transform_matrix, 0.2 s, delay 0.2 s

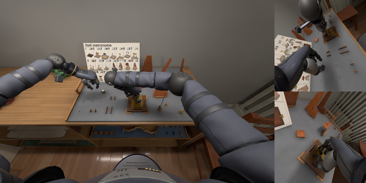R 518 28 899, 0 0 -100, 23 -97 0, 9, tips 17 29 106, 18 64 107, 7 43 74, -10 40 66, -22 39 59. L 533 273 966, 0 0 -100, -26 96 0, 7, tips 15 -31 124, 15 -63 125, 6 -44 74, -10 -40 66, -21 -39 60. Base. Head 0 50. Camera 127 1 1411, 64 0 -77, 0 -100 0
right matrix: 0.972 0.235 0.005 0.518 0.235 -0.972 -0.001 0.028 0.004 0.002 -1.000 0.899; gripper: 0.009; thumb: 0.017 0.029 0.106; index: 0.018 0.064 0.107; middle: 0.007 0.043 0.074; ring: -0.010 0.040 0.066; little: -0.022 0.039 0.059
left matrix: -0.965 -0.264 0.004 0.533 -0.264 0.965 -0.002 0.273 -0.003 -0.003 -1.000 0.966; gripper: 0.007; thumb: 0.015 -0.031 0.124; index: 0.015 -0.063 0.125; middle: 0.006 -0.044 0.074; ring: -0.010 -0.040 0.066; little: -0.021 -0.039 0.060
base: 0.000 0.000 0.000
head: 0.002 0.873

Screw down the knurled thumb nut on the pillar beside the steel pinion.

right matrix: 0.567 0.824 0.004 0.521 0.824 -0.567 0.001 0.026 0.003 0.003 -1.000 0.899; index: 0.018 0.063 0.107; middle: 0.007 0.044 0.074; little: -0.022 0.040 0.058
left matrix: -0.965 -0.264 0.004 0.532 -0.264 0.965 -0.002 0.273 -0.003 -0.003 -1.000 0.966; thumb: 0.015 -0.032 0.124; index: 0.016 -0.063 0.126; little: -0.021 -0.039 0.059
head: 0.004 0.872
